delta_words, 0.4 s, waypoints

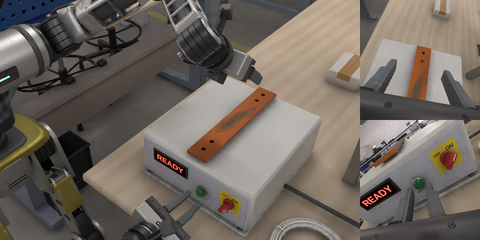R 24 659 514, 64 14 76, 69 34 -64, 22. L 131 469 717, 47 67 57, 77 0 -63, 80. Camera 725, 0 65 76, 100 0 0

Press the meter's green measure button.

R left 2 away 2 tipaway 0 L near 1 tipaway 0
